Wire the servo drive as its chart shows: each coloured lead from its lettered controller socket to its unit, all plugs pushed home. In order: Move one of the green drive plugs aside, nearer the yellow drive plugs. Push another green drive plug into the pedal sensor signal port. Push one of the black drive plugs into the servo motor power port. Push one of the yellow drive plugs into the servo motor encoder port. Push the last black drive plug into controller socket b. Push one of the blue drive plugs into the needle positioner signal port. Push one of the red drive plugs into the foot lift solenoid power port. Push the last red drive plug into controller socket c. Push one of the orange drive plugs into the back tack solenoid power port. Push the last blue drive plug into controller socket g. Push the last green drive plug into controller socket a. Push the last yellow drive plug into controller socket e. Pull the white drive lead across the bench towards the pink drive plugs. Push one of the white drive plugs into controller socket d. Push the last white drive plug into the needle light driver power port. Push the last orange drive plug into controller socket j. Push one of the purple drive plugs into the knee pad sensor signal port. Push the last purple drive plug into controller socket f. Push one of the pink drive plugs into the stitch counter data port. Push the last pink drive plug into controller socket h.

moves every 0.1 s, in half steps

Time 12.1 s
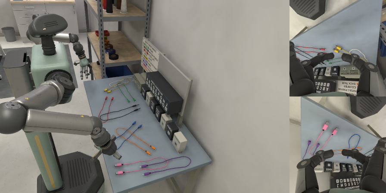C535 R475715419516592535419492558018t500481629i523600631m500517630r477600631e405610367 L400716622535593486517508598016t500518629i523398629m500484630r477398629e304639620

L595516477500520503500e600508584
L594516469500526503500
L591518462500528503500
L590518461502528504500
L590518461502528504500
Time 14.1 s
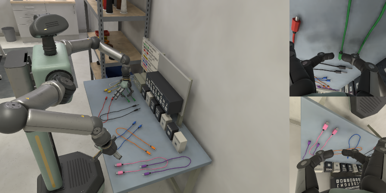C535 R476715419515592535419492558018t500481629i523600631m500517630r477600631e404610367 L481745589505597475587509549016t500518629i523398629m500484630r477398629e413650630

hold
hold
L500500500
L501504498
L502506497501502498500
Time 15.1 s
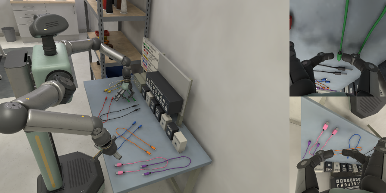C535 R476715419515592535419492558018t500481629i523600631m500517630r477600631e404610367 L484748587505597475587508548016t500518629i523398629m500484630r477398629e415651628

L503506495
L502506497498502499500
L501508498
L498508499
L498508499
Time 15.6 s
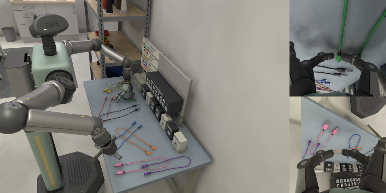C535 R476715419515592535419492558018t500481629i523600631m500517630r477600631e404610367 L484750586505597475588508547016t500518629i523398629m500484630r477398629e416652627

L497508500
L497508500
L497508500
L497508500
L499508502
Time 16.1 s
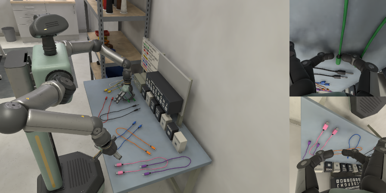C535 R476715419515592535419492558018t500481629i523600631m500517630r477600631e404610367 L485753586505597475588508547016t500518628i523398629m500484630r477398629e416654626

L497498500t500500501
hold
hold
hold
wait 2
L499502502
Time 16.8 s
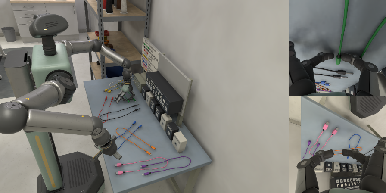C535 R476715419515592535419492558018t500481629i523600631m500517630r477600631e404610367 L484752586505597475588508547016t500517629i523398629m500484630r477398629e416654626

L499504502
hold
hold
L495502504
L492502504t500502502
L492502504
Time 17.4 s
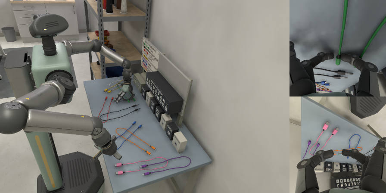C535 R476715419515592535419492558018t500481629i523600631m500517630r477600631e405610367 L485753586505597475588507547015t500517628i523398629m500484630r477398629e416654627

hold
hold
Lt500499501m500502500
Lt500496500m500505500
hold
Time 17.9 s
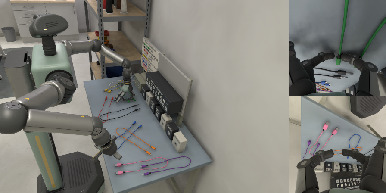C535 R476715419515592535419492558018t500481629i523600631m500517630r477600631e405610367 L484753586506597475588507547013t500516629i523398629m500486631r477398629e416654627

Lt500496500m500505500
Lt500497500m500505500
Lt500497501m500505500
Lt500497501m500505500
Lt500499499i500501501m500504497r500501501
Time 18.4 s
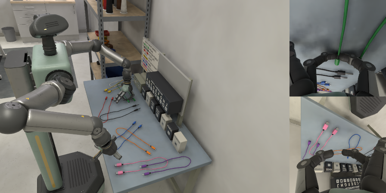C535 R476715419515592535419492558018t500481629i523600631m500517630r477600631e405610367 L484753587506597475588507547003t500512629i523398629m500492631r477398629e416654627

Lt500493496i500503503m500513492r500503503
Lt500488492i500505504m500520485r500505504
Lt500487492i500506505m500521485r500506505
Li500506505r500506505
Li500506505r500506505
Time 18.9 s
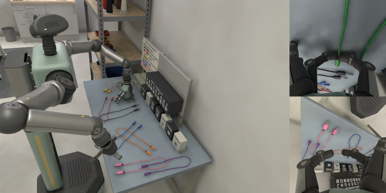C535 R476715419515592535419492558018t500481629i523600631m500517630r477600631e405610367 L484753587505597475588508547000t500511628i523403634m500494630r477403634e416654627

Li500507505m500520486r500507505
Lr500507504
L499498502i500507505r500507504
L499478502t500487492r500507504
L498454503501502498500i500507504r500507504
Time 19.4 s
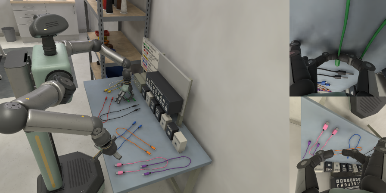C535 R476715419515592535419492558018t500481629i523600631m500517630r477600631e404610367 L484751587505597475588508547000t500511628i523408638m500494630r477413640e416653627

L486440510501512498500t500488493i500507504m500518487r500507504
L471436516500524500500t500492496i500507504m500513492r500507503
L462438522500532500500t500494497i500507504m500510494r500506503
L455446525499534502500t500493497i500507504m500511494
L449452523499534502500t500494497i500506503m500510494
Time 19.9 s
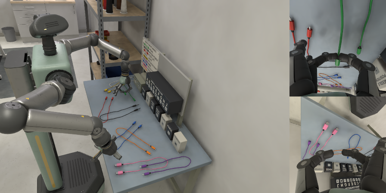C535 R476715419515592535419492558018t500481629i523600631m500517630r477600631e404610367 L476735591499597475596508527000t500512629i523418644m500493631r477423645e410643632

L444456519499534502500e473456520
L440458519499536502500t500493496e473450513
L438458517499536502500t500492496m500513492r500499499e472448512
L435462515499534502500t500491494m500515490e471450509
L435466515500534500500t500492496i500501500m500513492e466452510
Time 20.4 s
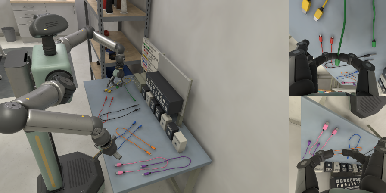C535 R476715419515592535419492558018t500481629i523600631m500517630r477600631e405610367 L460724596490597476599508494000t500511629i523422645m500493631r477423645e401630636

L436468521500536500500t500493496m500511493e464456509
L434472524500536503500e468468507
L434478527500534503500m500512493
L435482532500534503500m500511493
L437488536499534502500e465474504
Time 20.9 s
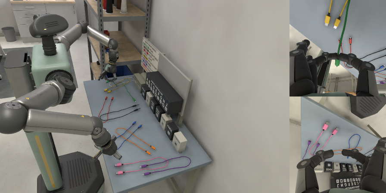C535 R476715419515592535419492558018t500481629i523600631m500517630r477600631e405610367 L442717603482597481592509462000t500511629i523423645m500493631r477422645e390623639

L438492539499536502500i500499500m500512493e462474505
L438498542502536501500e460490508
L438506542502534501500t500491495m500514491e463500508
L442514540500534500500t500490494m500516489e465508507
L444522541502536501500t500489493m500518488
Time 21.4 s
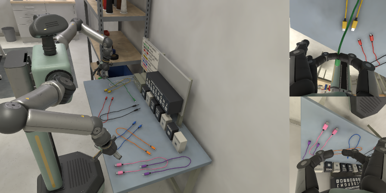C535 R476715419515592535419492558018t500481629i523600631m500517630r477600631e405610367 L426718614477596487574509433000t500511629i523422645m500494631r477422645e378620642

L446530540502536501500t500490494i500501500m500516489
L449538537502534501500t500489493m500518488
L454544533502534501500t500488492m500520486
L458548531500534500500t500486491m500521484
L459552530500536500500
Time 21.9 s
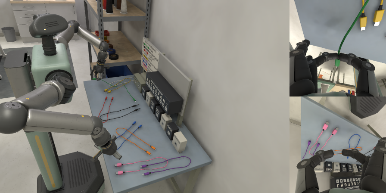C535 R476715419515592535419492558018t500481629i523600631m500517630r477600631e405610367 L414728623473596496551510414000t500511629i523423645m500494631r477422645e371626643

L461554526502536501500
L468558521502534501500
L473558517501530498500e493532503
L480554510501518498500e489536505
L487546505501506498500e499532502
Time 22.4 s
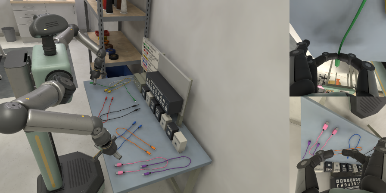C535 R476715419515592535419492558018t500481629i523600631m500517630r477600631e405610367 L405745630473596505521511403000t500511629i523423645m500494631r477422645e368634644

L493526500t500488492m500520486e499518502
Lt500491495i500501500m500514491r500502501
L498498499500500500500t500493496m500511493
Lr500501501
Li500499500
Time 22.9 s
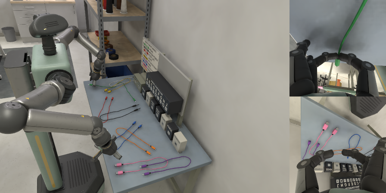C535 R476715419515592535419492558018t500481629i523600631m500517630r477600631e405610367 L404749630473596505521511403000t500511629i523424645m500493631r477424646e369636645

Lr500499500
L500504500
L500508500
L498508499
L498508499e499508502
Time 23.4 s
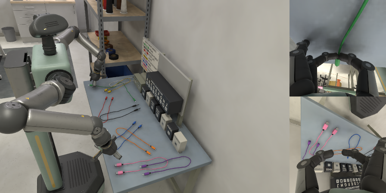C535 R476715419515592535419492558018t500481629i523600631m500517630r477600631e405610367 L404750630473596505521511403000t500511629i523423645m500493631r477423645e369637645

L498508499e496516502
L498508499m500513492
L497498500t500491494m500515490
Lt500490494
Li500501500
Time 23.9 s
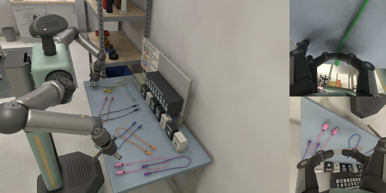C535 R476715419515592535419492558018t500481629i523600631m500517630r477600631e405610367 L404751630473596506521511403000t500511629i523422645m500493631r477423645e369639645

hold
Lm500516490
hold
Lt500491494m500515490r500499499
Lt500495496i500493497m500509493r500492496
L498498499t500502499i500483491m500498498r500483490
Lt500506500i500479487m500491499r500477485
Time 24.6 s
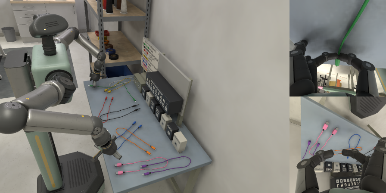C535 R476715419515592535419492558018t500481629i523600631m500517630r477600631e405610367 L404751630473596505521511403001t500512629i523416642m500493631r477416642e368639645

Lt500507500i500487491m500490499
Li500489492m500492500
Lt500503500m500497501r500495496
Lt500501500r500498498
hold
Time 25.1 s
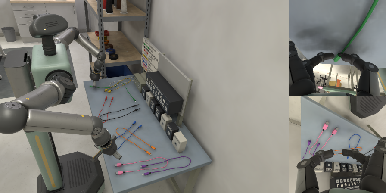C535 R476715419515592535419492558018t500481629i523600631m500517630r477600631e405610367 L404751630473596505521511403016t500518629i523398629m500484631r477397629e368639645

hold
L500498500
hold
L500496500
L498494499498500499500
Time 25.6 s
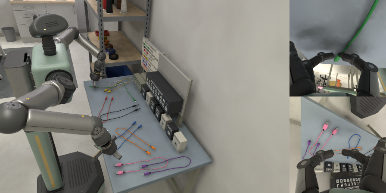C535 R476715419515592535419492558018t500481629i523600631m500517630r477600631e405610367 L404750630473596505521511403016t500518629i523397629m500484631r477398629e369639645

L500490500
L503484500498500499500
L504478498498500499500e494488501
L507472497497500498500e493484500
L507472497
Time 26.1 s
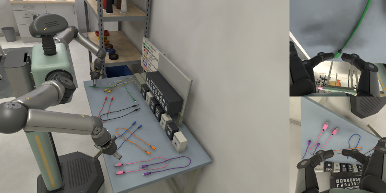C535 R476715419515592535419492558018t500481629i523600631m500517630r477600631e405610367 L406745629474597503521508403016t500518629i523397629m500484631r477398629e366636645

L503482500498500499500
hold
hold
hold
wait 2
L497498498
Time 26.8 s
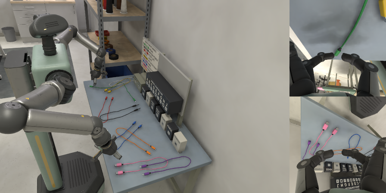C535 R476715419515592535419492558018t500481629i523600631m500517630r477600631e405610367 L406743629475597502521508403016t500518629i523397629m500484631r477398629e366636645

hold
hold
L497496500
L498476499
L504456498500498500500
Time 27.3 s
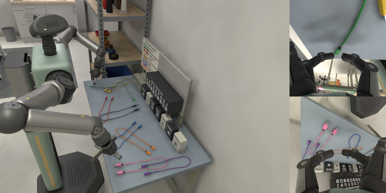C535 R476715419515592535419492558018t500481629i523600631m500517630r477600631e405610367 L406741629475597502521508402016t500518629i523397629m500484631r477398629e364635645

L524456490500488500500
L547468479500478500500
L559482476502470501500
L562492475500466500500
L559496476500466500500
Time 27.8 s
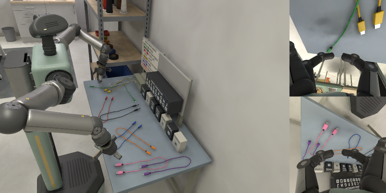C535 R476715419515593535419492558018t500481629i523600631m500517630r477600631e405610367 L419734624475597497542508409016t500518629i523397629m500484631r477398629e375632644

L555498475500466500500
L557498475500464500500
L556500476500464500500
L559500476500466497500
L557500475498466499500e543496489
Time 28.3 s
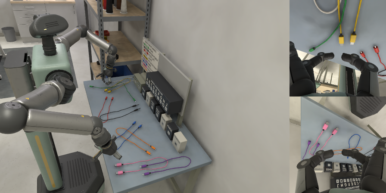C535 R476715419515592535419492558018t500481629i523600631m500517630r477600631e405610367 L435734617477597489569508428016t500518629i523397629m500484631r477398629e388632641

L556498476500464500500e545500485
L556498476501466498500e539506486
L557500475501466498500e540506485
L559498476500464500500e540508485
L556500476500464500500e538510485
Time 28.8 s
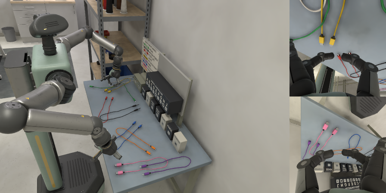C535 R476715419515592535419492558018t500481629i523600631m500517630r477600631e405610367 L451734610482597482589509455016t500518629i523397629m500484631r477398629e400633637

L557500475500466497500
L557500475500466497500
L556500476500464500500
L559498476500464500500
L559498476501466498500
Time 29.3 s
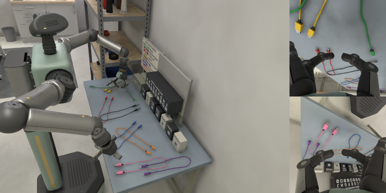C535 R476715419515592535419492558018t500481629i523600631m500517630r477600631e405609367 L468734603489597477599509488016t500518629i523397629m500484631r477398629e409636632

L556500476501466498500
L557500475501464498500
L556502476500464500500
L556504476498466499500
L556510476500466497500
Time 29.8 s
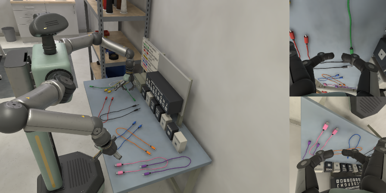C535 R476715419515592535419492558018t500481629i523600631m500517630r477600631e405609367 L485735597497597475597509521016t500518629i523397629m500484631r477398629e419640626

L552520478501466498500
L542532483500466500500
L528542488500468500500
L513544495501478498500
L503538500501488498500
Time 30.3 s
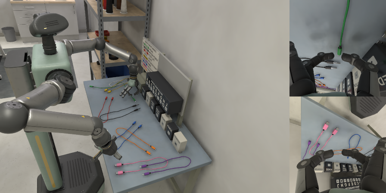C535 R476715419515592535419492558018t500481629i523600631m500517630r477600631e405609367 L496744593504597475587509548016t500518629i523397629m500484631r477398629e424648621

L497522500
hold
hold
hold
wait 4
L498500503
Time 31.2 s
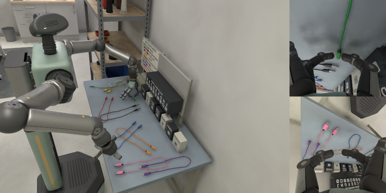C535 R476715419515592535419492558018t500481629i523600631m500517630r477600631e405609367 L496747593505597476586508550016t500518629i523397629m500484631r477398629e424650621

L497502505498502499500
L495506504
L495508504500504497500
L497508505
L498508503
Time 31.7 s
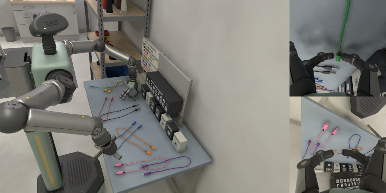C535 R476715419515592535419492558018t500481629i523600631m500517630r477600631e405609367 L495749594505597475588507548016t500518629i523397629m500484631r477398629e423651621

L497508500
L497508500
L497508500
L497508500
L497508500
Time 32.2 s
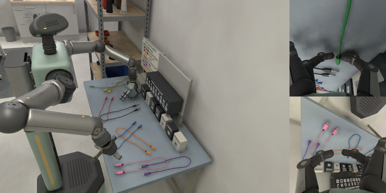C535 R476715419515592535419492558018t500481629i523600631m500517630r477600631e405609367 L495752594505597475588507547016t500518629i523397629m500484631r477398629e424652620

L497508500
L497510500
L497498500
hold
hold
hold
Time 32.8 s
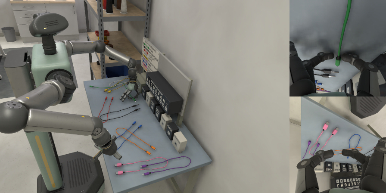C535 R476715419515592535419492558018t500481629i523600631m500517630r477600631e405609367 L495752593506597475588507547016t500518629i523397629m500484631r477398629e424653620

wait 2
Lt500499500m500501499
Lt500496500m500505500
Lt500495500
Lm500505500
Lt500496500m500505500
Lt500497500m500505500
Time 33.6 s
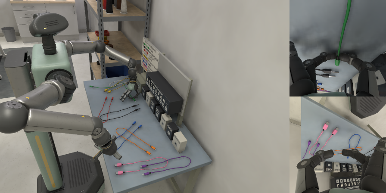C535 R476715419515592535419492558018t500481629i523600631m500517630r477600631e405609367 L495752593505597475588507548005t500513629i523397629m500491631r477398629e424653620

Lt500496500m500505500
Lt500499500m500505500
Lt500497498i500502501m500507496r500501502
Lt500491494i500505504m500515490r500503503
Lt500486490i500506505m500521483r500506505
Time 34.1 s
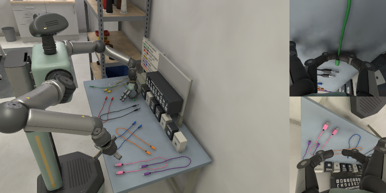C535 R476715419515592535419492558018t500481629i523600631m500517630r477600631e405609367 L495752593505597475588507548000t500511629i523400631m500494631r477399630e424653620

Li500506505m500521484r500506505
Li500506505m500520485r500506505
Lt500489493i500507505m500517488r500506505
Lt500492496i500507505m500513492r500507505
Lt500494497m500510494r500507505
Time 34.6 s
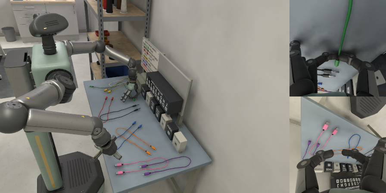C535 R476715419515592535419492558018t500481629i523600631m500517630r477600631e405609367 L495752593505597475588508548000t500511629i523406636m500494631r477408638e424653620

Lt500495497i500507504m500508495r500504503
L499482502t500496498i500504503m500506497r500501501
L499458502i500503502r500497497
L497444500500494500500i500499499m500507496r500494495
L494442498500484500500t500495497i500499499m500508495r500496497
